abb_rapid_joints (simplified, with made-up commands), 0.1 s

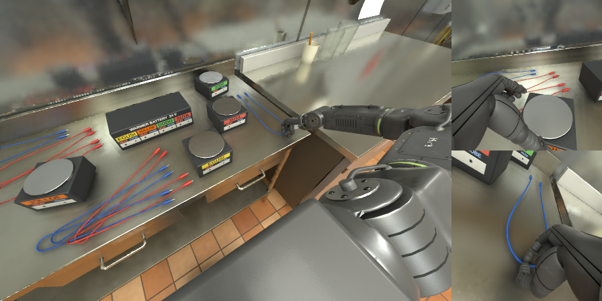R joints 29 90 -62 87 88 -19 17, 445 -553 2, 4 13 -99, 96 -27 0, 0, tips 15 31 90, 16 45 90, 6 36 56, -8 35 50, -18 34 45. L joints 116 80 -119 103 85 -37 57, 561 360 211, 20 -50 -84, -94 -34 -3, 81, tips 13 10 103, 18 -89 104, 3 -90 105, -11 -90 102, -24 -88 86. Torso joints 791. Base. Head -30 51. Camera 118 -39 555, 54 -32 -78, -51 -86 0
T_ROB_R: MoveAbsJ [29.2,89.5,-62.0,86.5,88.4,-19.3,17.4], v10, fine, tool0;
T_ROB_R: g_MoveTo 0.0;
T_ROB_R: Set_thumb [14.7,31.0,89.7];
T_ROB_R: Set_index [15.8,45.1,90.5];
T_ROB_R: Set_middle [5.7,36.4,56.1];
T_ROB_R: Set_ring [-8.4,34.6,49.8];
T_ROB_R: Set_little [-18.0,33.8,45.1];
T_ROB_L: MoveAbsJ [116.1,79.8,-119.5,103.0,85.2,-36.5,56.8], v10, fine, tool0;
T_ROB_L: g_MoveTo 80.6;
T_ROB_L: Set_thumb [12.7,10.3,103.3];
T_ROB_L: Set_index [17.7,-89.0,104.3];
T_ROB_L: Set_middle [3.4,-89.5,105.2];
T_ROB_L: Set_ring [-10.5,-90.1,102.1];
T_ROB_L: Set_little [-23.7,-87.9,85.7];
Set_torso [790.7];
Set_base [0.0,0.0,0.0];
Set_head [-30.4,51.2];

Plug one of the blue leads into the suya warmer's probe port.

T_ROB_R: MoveAbsJ [29.6,90.7,-61.4,87.7,88.6,-20.3,17.7], v50, fine, tool0;
T_ROB_R: g_MoveTo 10.8;
T_ROB_R: Set_thumb [14.7,23.8,90.8];
T_ROB_R: Set_index [15.0,55.6,91.6];
T_ROB_R: Set_middle [5.6,37.7,59.7];
T_ROB_R: Set_ring [-8.5,34.0,54.5];
T_ROB_R: Set_little [-17.9,33.6,46.8];
